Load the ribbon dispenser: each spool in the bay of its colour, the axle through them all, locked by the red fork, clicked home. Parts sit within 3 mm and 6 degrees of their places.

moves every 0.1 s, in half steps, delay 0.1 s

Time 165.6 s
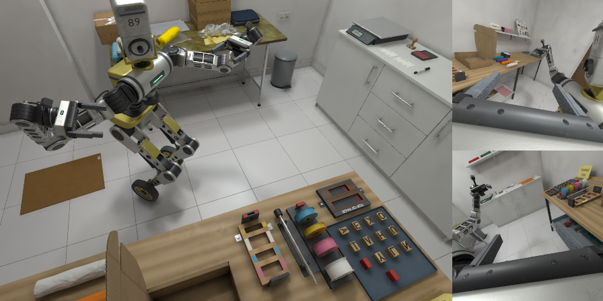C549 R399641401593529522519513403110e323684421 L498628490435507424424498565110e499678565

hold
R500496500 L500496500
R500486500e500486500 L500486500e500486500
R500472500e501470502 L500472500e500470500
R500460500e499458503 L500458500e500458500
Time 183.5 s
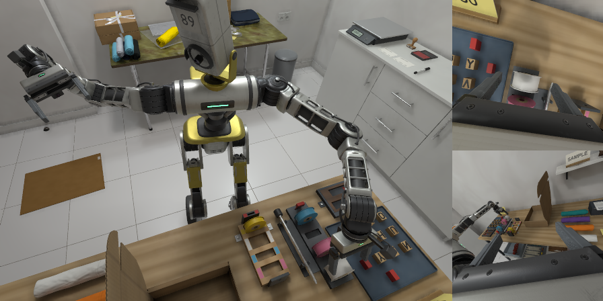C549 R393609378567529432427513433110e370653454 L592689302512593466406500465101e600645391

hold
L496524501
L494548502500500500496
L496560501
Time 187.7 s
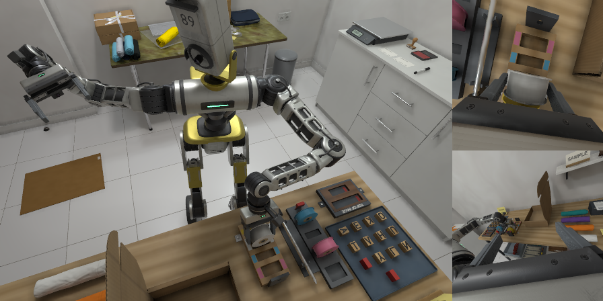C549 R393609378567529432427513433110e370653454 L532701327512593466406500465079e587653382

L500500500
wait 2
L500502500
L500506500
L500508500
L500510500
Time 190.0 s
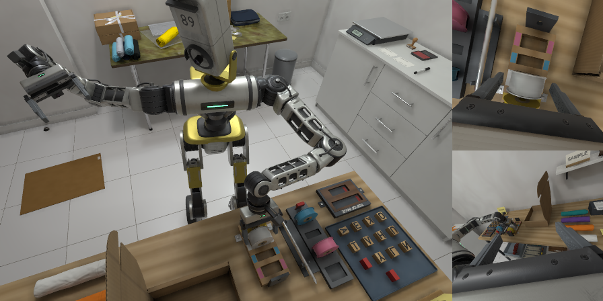C549 R393609378567529432427513433110e370653454 L532695327513593466406500465095e588648381

L561440529503500501503
L584468540
L594490545503500501500
L597502546504500501500
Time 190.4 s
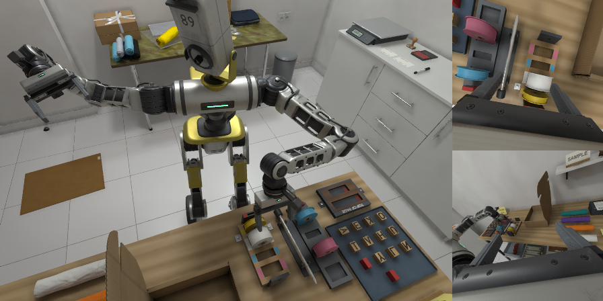C549 R393609378567529432427513433110e370653454 L544683332512593467406500465098e598645388

L599504546
L594506545
L589508543503500501500
L564518531
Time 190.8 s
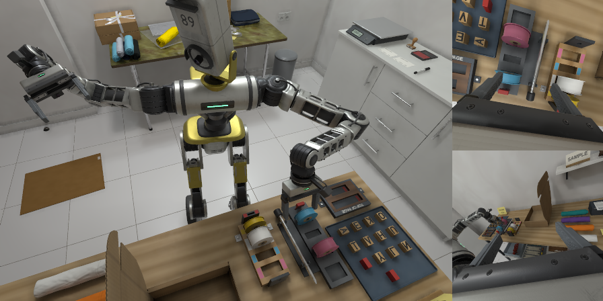C549 R393609378567529432427513433110e370653454 L566684342512594468406500465098e612644407

L533528516
L513524506
hold
L500502500
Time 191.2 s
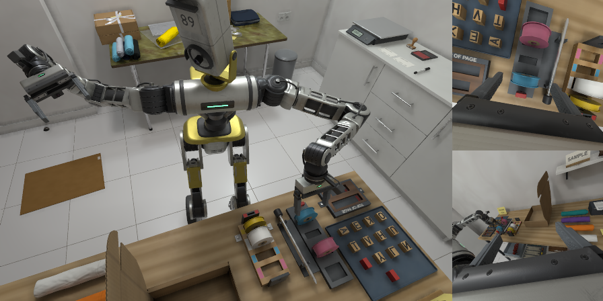C549 R393609378567529432427513433110e370653454 L575688347511594469406500465098e617644417

hold
hold
L500516500
L498540501
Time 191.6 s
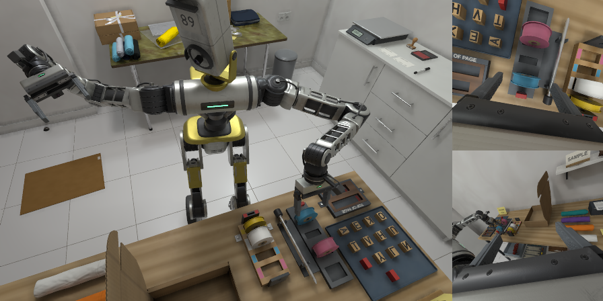C549 R393609378567529432427513433110e370653454 L575689347512594469406500465098e617644417

L498556501
L500560500500500500496
L500556500e498510501
L500546500
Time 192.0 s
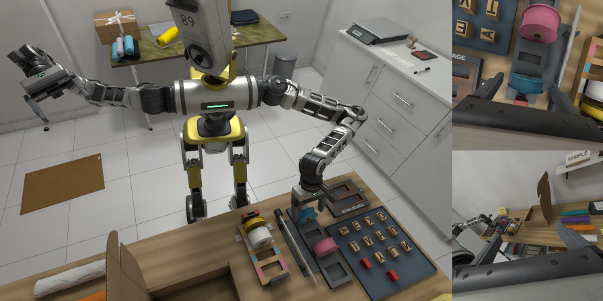C549 R393609378567529432427513433110e370653454 L575701347512595470406500465094e616648418

L500528500
L500512500
hold
L500500500500500500481
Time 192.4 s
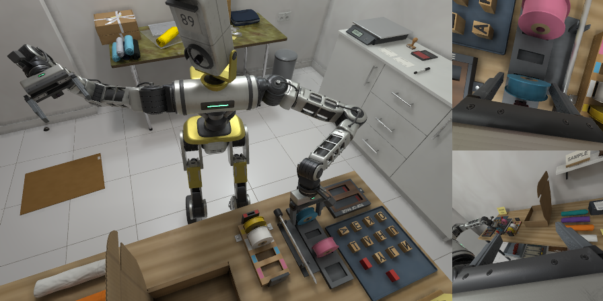C549 R393609378567529432427513433110e370653454 L575707347512594469406500465094e616649418

hold
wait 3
L501500502500500500496
hold
hold
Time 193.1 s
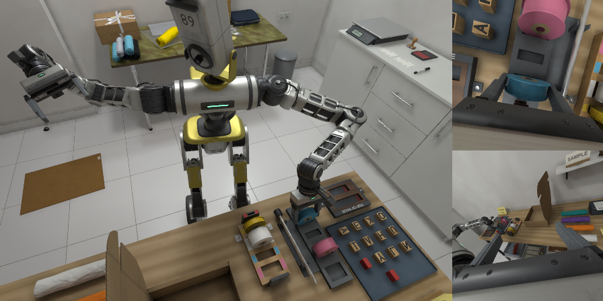C549 R393609378567529432427513433110e370653454 L575707347512594469406500465079e616649418

L500478500
L499454498
L497428499
L494414496
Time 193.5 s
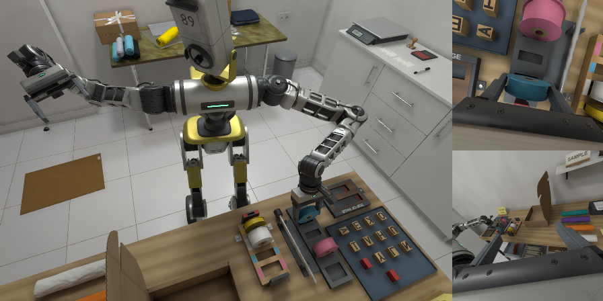C549 R393609378567529432427513433110e370653454 L575702347511594469406500465079e616647418

L481414481
L460428465
L442454450
L431478442e452492413
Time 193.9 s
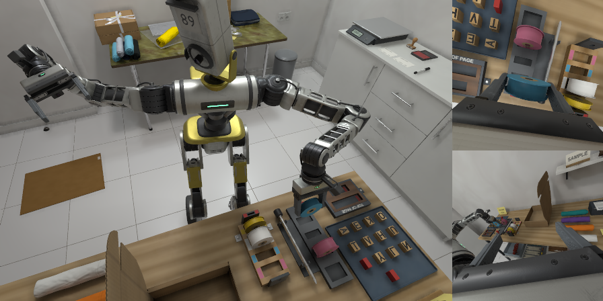C549 R393609378567529432427513433110e370653454 L569683342511595469406500465079e612643406

L425492437
L422498436
L422500436
L424504435
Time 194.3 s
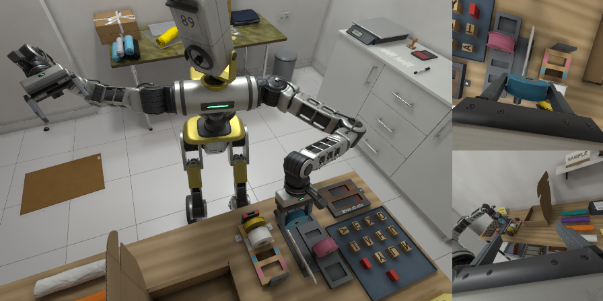C549 R393609378567529432427513433110e370653454 L554681330512595470406500465079e602643392

L428518440
L437538448
L461562467
L484576484
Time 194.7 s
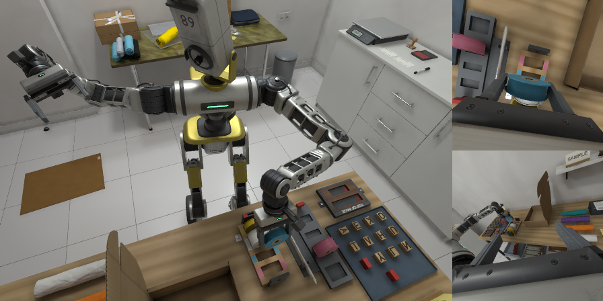C549 R393609378567529432427513433110e370653454 L538685317512595470406501465079e586644379

L497566497
L500544500
L500526500
L500514500
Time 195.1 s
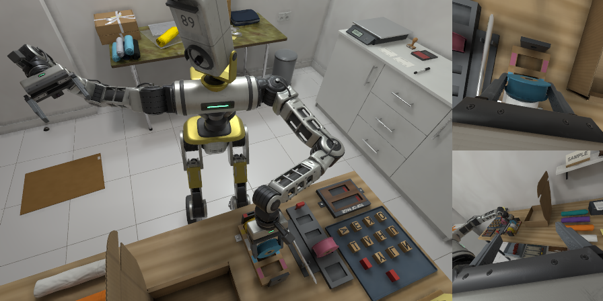C549 R393609378567529432427513433110e370653454 L536699315511595470406500465079e584650379

L501506502
L501504502
hold
hold
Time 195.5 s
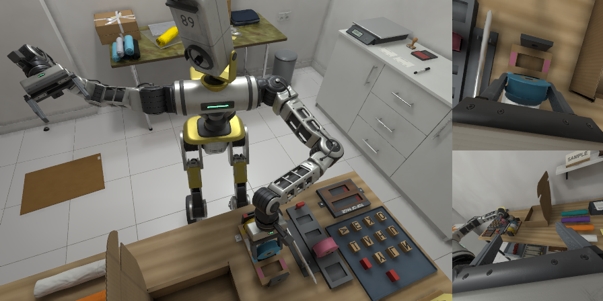C549 R393609378567529432427513433110e370653454 L536701315511595469406500465079e584652379

L500500500
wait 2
L500502500
L502506499
L502508499
L500510500
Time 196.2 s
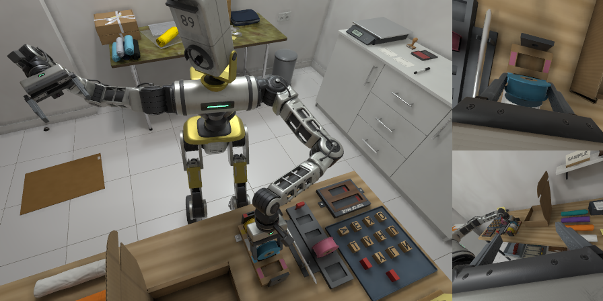C549 R393609378567529432427513433110e370653454 L536702315511595469406500465079e584652379

L500510500
L500510500
L500510500
L500510500
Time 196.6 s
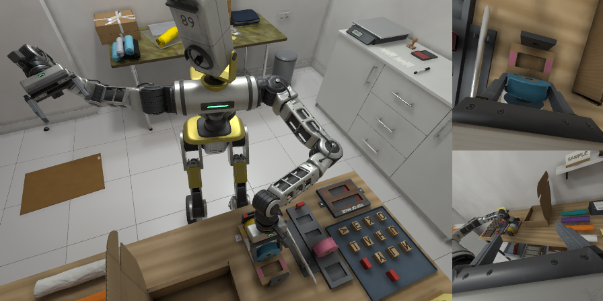C549 R393609378567529432427513433110e370653454 L536704315511595470406500465079e584653379

L500508500
L500508500
L500506500
hold
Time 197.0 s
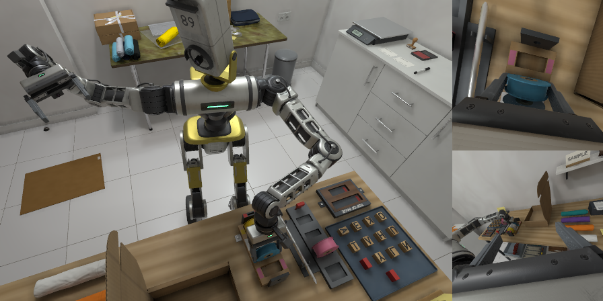C549 R393609378567529432427513433110e370653454 L536706315511595470406500465079e584654380

hold
L500502500502498499516
hold
L500500500500500500500
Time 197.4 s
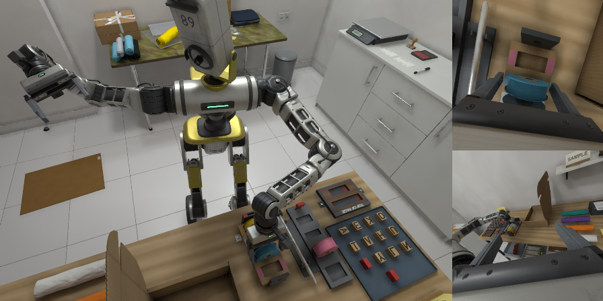C549 R393609378567529432427513433110e370653454 L536706315512595470407501464095e583654379

hold
L500492500
L498470501
L500442500
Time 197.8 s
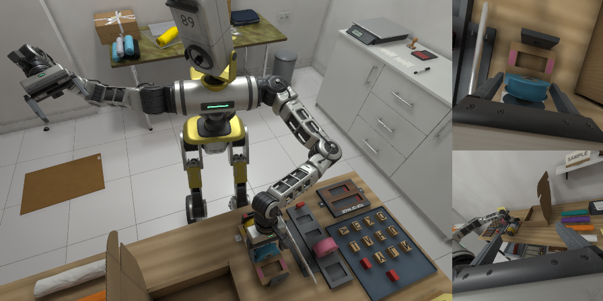C549 R393609378567529432427513433110e370653454 L536705315512595470406501465095e584654379

L508418499
L522410503
L555428506
L586456508498500501503
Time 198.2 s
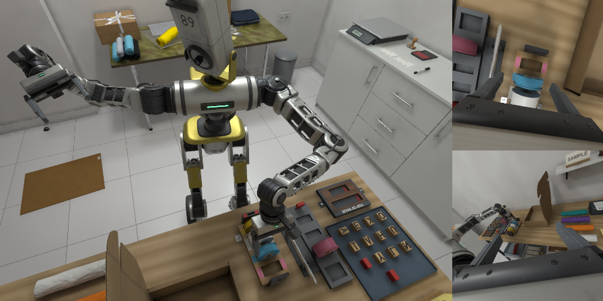C549 R393609378567529432427513433110e370653454 L540687315512595470406500465095e586646379

L603482508497500499500
L607496509497500499500
L610502510
L610504510497500499500
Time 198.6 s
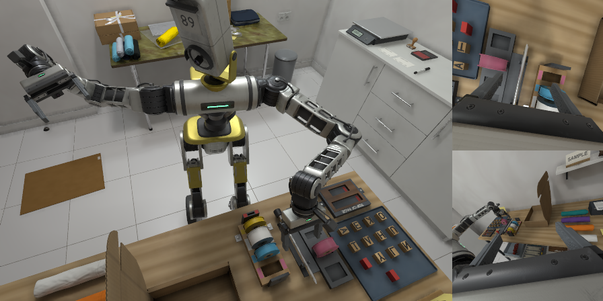C549 R393609378567529432427513433110e370653454 L562684317512594468406500465098e599644389

L603508510
L588514509497500499500
L555524506497500499503
L524528502
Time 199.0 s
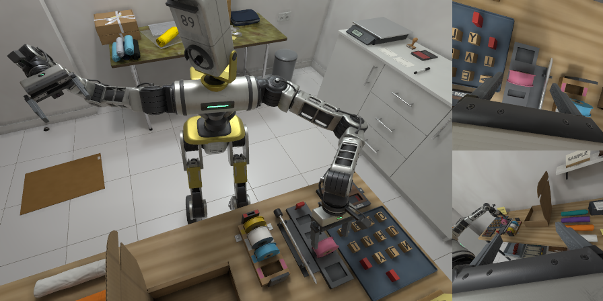C549 R393609379567529432427513433110e370653454 L583686319513593466406500465098e608644401

L506518500
hold
L500500500
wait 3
L500522500e501500502
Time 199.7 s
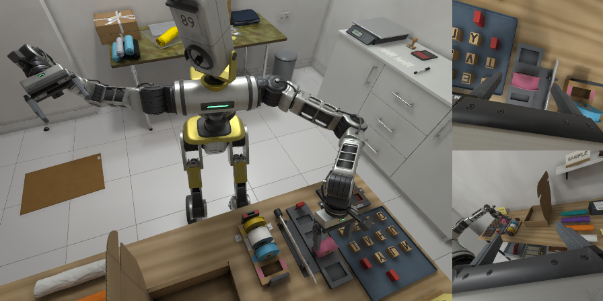C549 R393609378567529432427513433110e370653454 L585689319513593466406500465101e609646402

L498546501501502502495
L500560500
L500562500
L500554500
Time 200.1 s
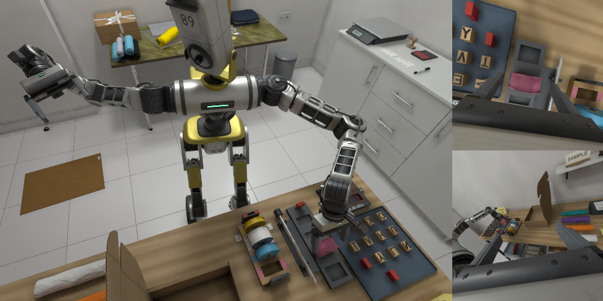C549 R393609378567529432427513433110e370653454 L585698319512593466406500466096e609648403

L500540500
L498522501
L498506501500500500497
L501500502500500500497
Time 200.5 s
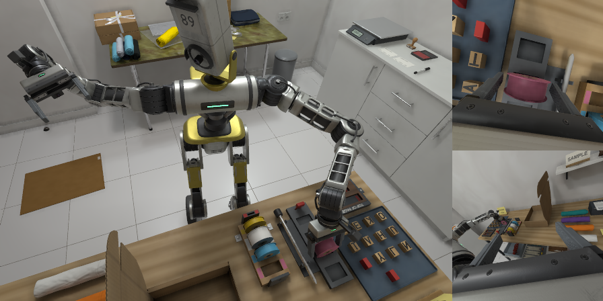C549 R393609378567529432427513433110e370653454 L585707319512593466406499466096e608651403

L501500502500500500482
hold
hold
hold
L499476498
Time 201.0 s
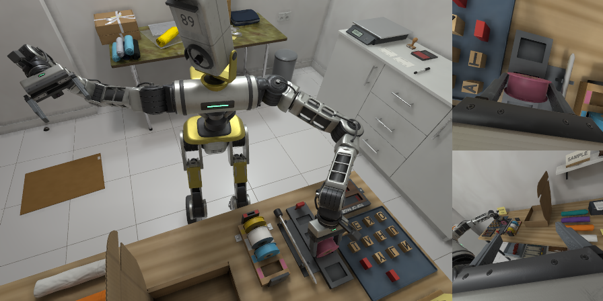C549 R393609378567529432427513433110e370653454 L585707319512593466406500466079e609651403

L499448498
L497420499
L490406497
L464412487
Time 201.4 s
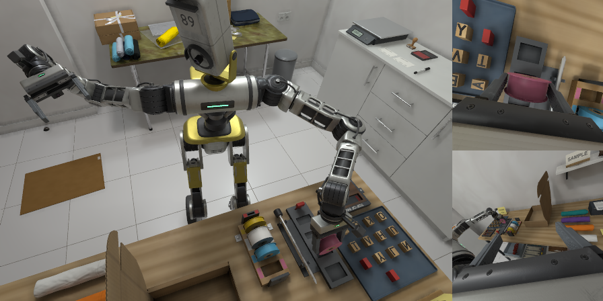C549 R393609378567529432427513433110e370653454 L584696319512593466406499466079e609648403

L433432477
L413460469
L403484464
L398498464e436492433
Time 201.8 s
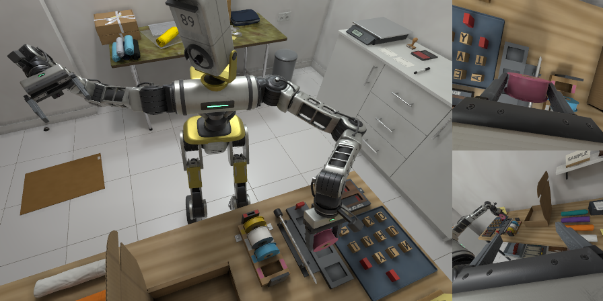C549 R393609378567529432427513433110e370653454 L571681315512593466406500466079e603643393

L396502464
L401512465
L408530469
L437558478
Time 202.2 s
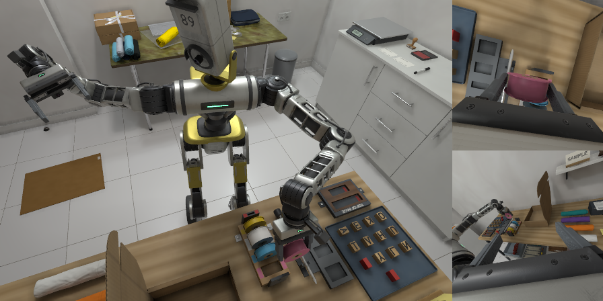C549 R393609378567529432427513433110e370653454 L546683306512594467406500466079e584643378

L469578490
L490572497
L497550499
L500528500
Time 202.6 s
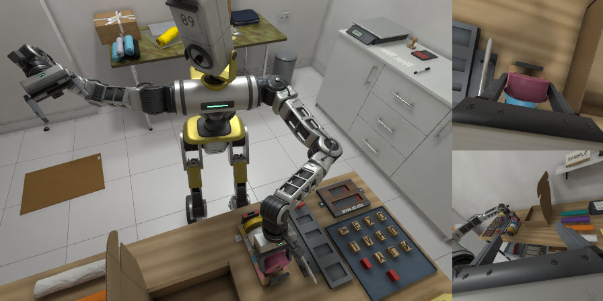C549 R393609378567529432427513433110e370653454 L540696304512593466406500466079e581649377

L501514502
L501508502
L500504500
hold
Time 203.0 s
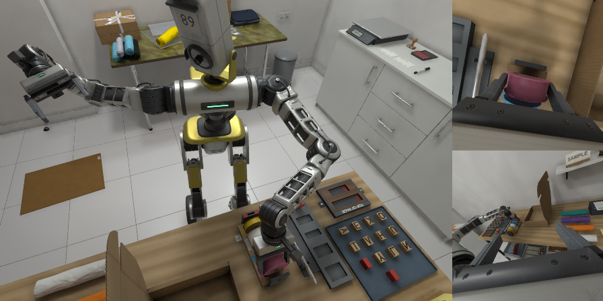C549 R393609378567529432427513433110e370653454 L540701304512593466406499466079e581651377

hold
L502500499
L503502501500498500500
L503504503
L503508501
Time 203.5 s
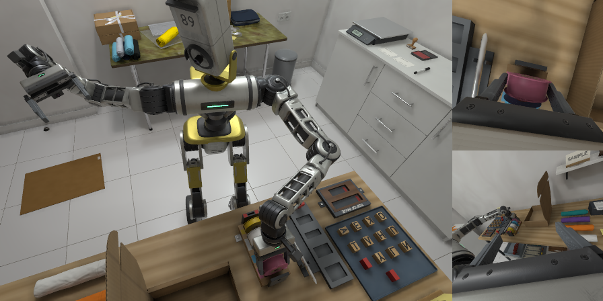C549 R393609378567529432427513433110e370653454 L540701304512593466406499465079e581651377

L502510499
L500510500
L498510501
L500510500
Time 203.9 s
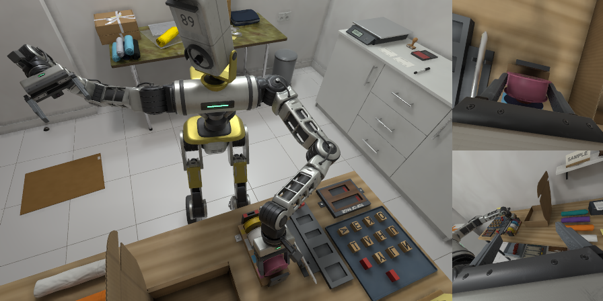C549 R393609378567529432427513433110e370653454 L540703304512593466406499465079e581652377

L500510500
L500510500
L500508500
L500504500
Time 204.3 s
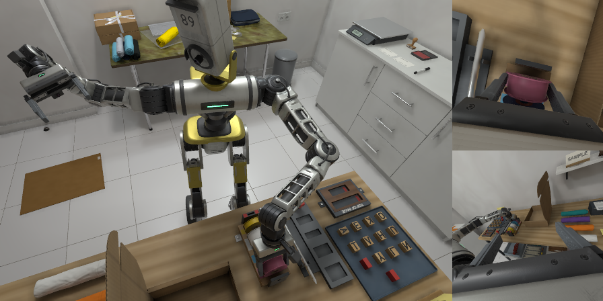C549 R393609378567529432427513433110e370653454 L540706304512593467406499465079e580653378

hold
hold
L500500500502500499516
hold
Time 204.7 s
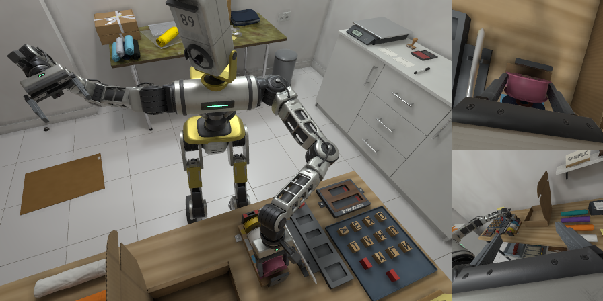C549 R393609378567529432427513433110e370653454 L540706304512593467406500465080e580653378

L500500500500500500500
hold
L500492500
L500474500
L500450500
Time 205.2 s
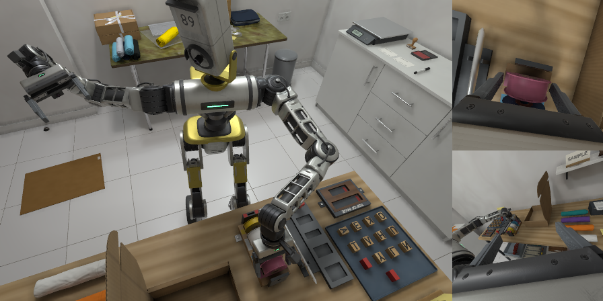C549 R393609378567529432427513433110e370653454 L540706304512594467406500465095e580653377

L500428500
L508418499500500500487
L524422496
L546440492503500501476
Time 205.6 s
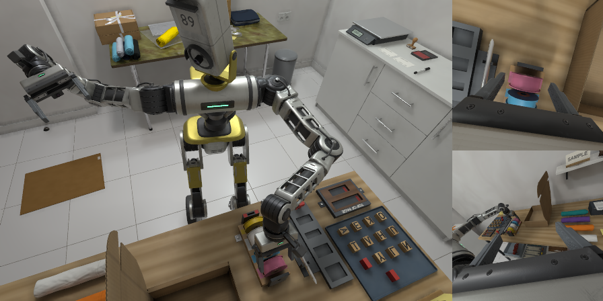C549 R393609378567529432427513433110e370653454 L541691304512594467406500465082e581646377

L566470488504500501500
L571494486504500501490
L555502489
L534500494
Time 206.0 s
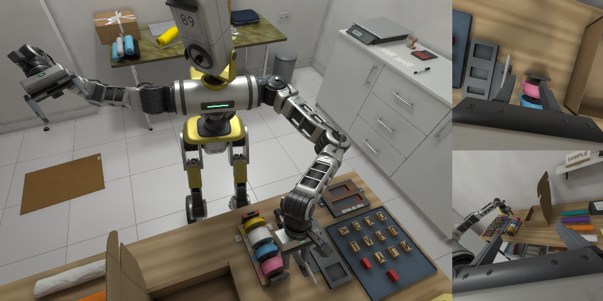C549 R393609378567529432427513433110e370653454 L554683302512594469406500465048e586642379

L516500498
hold
hold
hold
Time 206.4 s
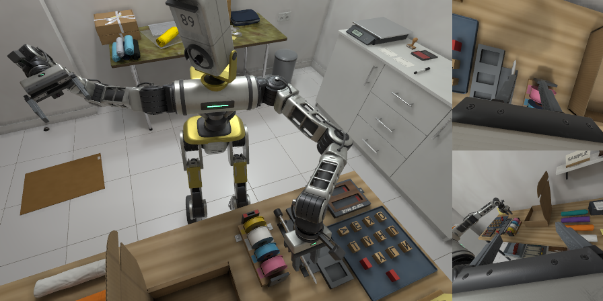C549 R393609378567529432427513433110e370653454 L558683301512594469406500465048e588642380

B498500500
B489500500
B476500500
B462500500
B451500500
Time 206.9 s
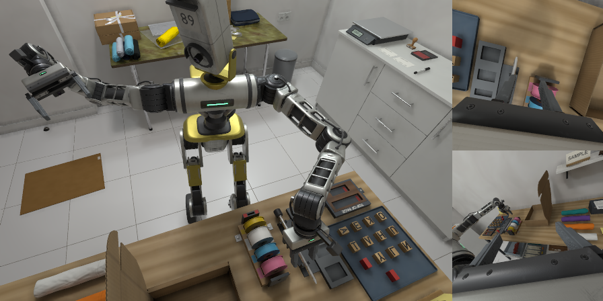C549 R392609383567529432427513433110e369653459 L558684305512595470406500465048e587642385

B444500500
B441500499
B441500499
B444500500
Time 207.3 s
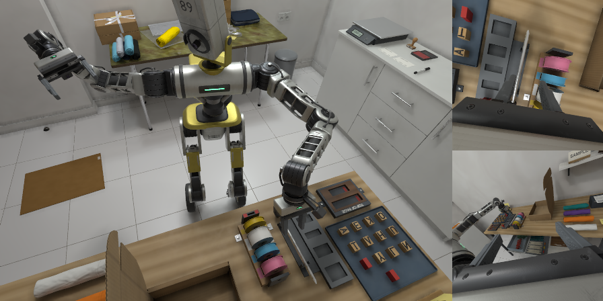C549 R389609407567529432427513433110e366653482 L554683329512594469406500465048e583642408

B452500500
B463500500
B475500500
B489500500
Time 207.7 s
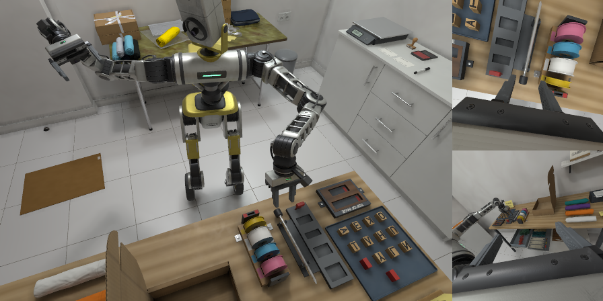C549 R385609429567529432427512433110e363653504 L550683351512594469406500465048e580642429

hold
hold
L501522497 B499500500
L500544500
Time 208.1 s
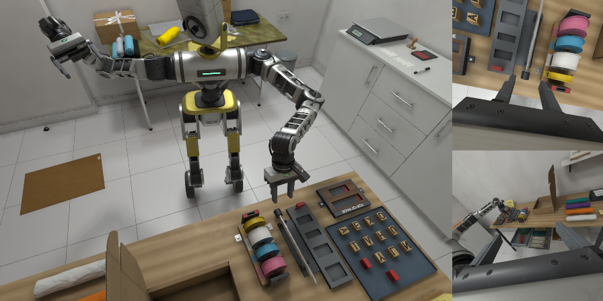C549 R385609431567529432427513433110e362653507 L550683353512594469406500465048e580642432

L501570497
L502584493501500502496
L502582495
L502568499500502500494
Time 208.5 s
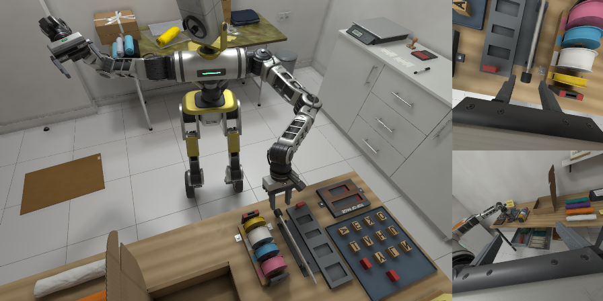C549 R385609432567529432427513433110e362653507 L550697353511595470406500465046e579648433

L500554500
L498540501
L500520500
L500506500
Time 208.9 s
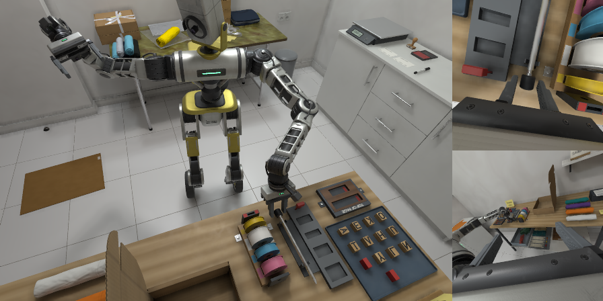C549 R385609432567529432427513433110e362653507 L550710353511595470406500466040e577654434

hold
L500500500500500500460
hold
hold
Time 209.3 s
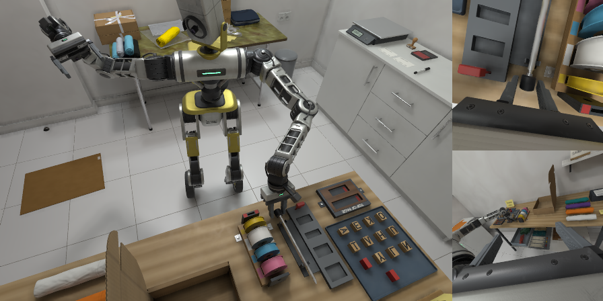C549 R385609432567529432427513433110e362653507 L550711353511595470406500466027e577654434

hold
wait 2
L500476500
L498448501
L494422506
